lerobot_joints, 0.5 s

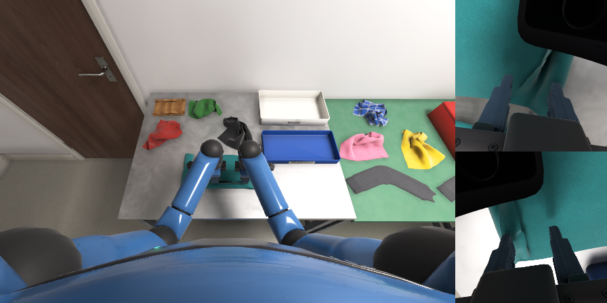R joints -22 4 94 -1 -97 -67, 445 -75 48, 3 0 -100, 100 -2 3, 45. L joints -24 6 92 0 -97 -67, 447 51 48, 2 0 -100, -100 3 -2, 45. Torso joints 806. Base. Head 0 60. Camera 98 0 865, 50 0 -87, 0 -100 0
{"right_j1.pos": -21.6, "right_j2.pos": 4.4, "right_j3.pos": 94.1, "right_j4.pos": -0.8, "right_j5.pos": -97.1, "right_j6.pos": -67.1, "right_grip.pos": 48, "left_j1.pos": -24.3, "left_j2.pos": 6.3, "left_j3.pos": 91.7, "left_j4.pos": -0.3, "left_j5.pos": -96.7, "left_j6.pos": -67.3, "left_grip.pos": 48, "t1.pos": 806.0, "forward.pos": 0.0, "left.pos": 0.0, "turn_left.pos": 0.0, "pan.pos": -0.1, "tilt.pos": 60.2}

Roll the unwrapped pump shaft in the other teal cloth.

{"right_j1.pos": -25.5, "right_j2.pos": -2.1, "right_j3.pos": 101.2, "right_j4.pos": -2.9, "right_j5.pos": -93.6, "right_j6.pos": -63.4, "right_grip.pos": 49, "left_j1.pos": -28.4, "left_j2.pos": -0.5, "left_j3.pos": 99.4, "left_j4.pos": -3.0, "left_j5.pos": -92.9, "left_j6.pos": -63.0, "left_grip.pos": 48, "t1.pos": 806.0, "forward.pos": 0.0, "left.pos": 0.0, "turn_left.pos": 0.0, "pan.pos": -0.1, "tilt.pos": 60.2}
